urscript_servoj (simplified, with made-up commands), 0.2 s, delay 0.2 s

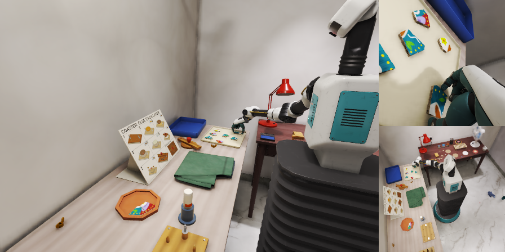R joints 16 56 49 59 -40 -30, 388 -747 19, -4 -25 -97, 98 -18 0, 37, tips 14 11 124, 15 82 125, 6 44 74, -9 40 66, -21 39 60. Torso joints 352. Base. Camera 250 791 588, 31 -89 -34, -94 -35 4
servoj([0.2729, 0.9758, 0.8603, 1.0275, -0.7032, -0.5282])
rq_move(157)
set_thumb([0.014, 0.011, 0.124])
set_index([0.015, 0.082, 0.125])
set_middle([0.006, 0.044, 0.074])
set_ring([-0.009, 0.040, 0.066])
set_little([-0.021, 0.039, 0.060])
set_torso([0.352])
set_base([0.000, 0.000, 0.0000])

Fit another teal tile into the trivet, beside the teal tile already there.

servoj([0.2740, 0.9751, 0.8580, 1.0286, -0.7023, -0.5307])
rq_move(209)
set_thumb([0.015, 0.018, 0.124])
set_index([0.015, 0.073, 0.125])
set_middle([0.006, 0.044, 0.072])
set_ring([-0.010, 0.040, 0.065])
set_little([-0.021, 0.040, 0.059])
set_base([0.000, 0.000, -0.0001])
